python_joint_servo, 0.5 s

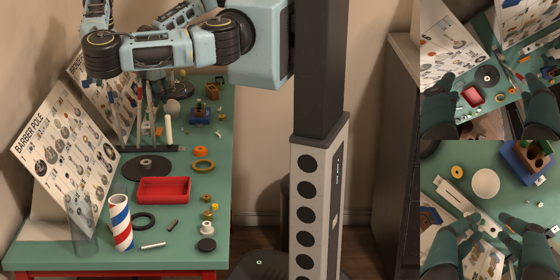R joints 85 25 -107 85 88 -71 -98, 493 -89 88, -1 -1 -100, -94 35 1, 28, tips 19 -22 131, 19 22 131, -19 22 131, -19 -22 131. L joints 88 43 -77 102 91 -101 143, 472 162 282, 0 0 -100, -10 -100 0, 112, tips 19 66 131, 19 -66 131, -19 -66 131, -19 66 131. Torso joints 714. Base. Camera -556 1457 906, 43 -77 -47, -89 -46 -5
right.servo_j([1.491, 0.428, -1.875, 1.479, 1.528, -1.236, -1.711])
right.gripper.move(0.028)
right.move_thumb(0.019, -0.022, 0.131)
right.move_index(0.019, 0.022, 0.131)
right.move_middle(-0.019, 0.022, 0.131)
right.move_ring(-0.019, -0.022, 0.131)
left.servo_j([1.543, 0.744, -1.351, 1.772, 1.588, -1.771, 2.500])
left.gripper.move(0.112)
left.move_thumb(0.019, 0.066, 0.131)
left.move_index(0.019, -0.066, 0.131)
left.move_middle(-0.019, -0.066, 0.131)
left.move_ring(-0.019, 0.066, 0.131)
torso.move(0.714)
base.move(0.000, 0.000, 0.000)

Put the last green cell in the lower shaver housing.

right.servo_j([1.449, 0.268, -1.843, 1.245, 1.546, -1.243, -2.045])
left.servo_j([1.543, 0.745, -1.350, 1.773, 1.589, -1.771, 2.501])
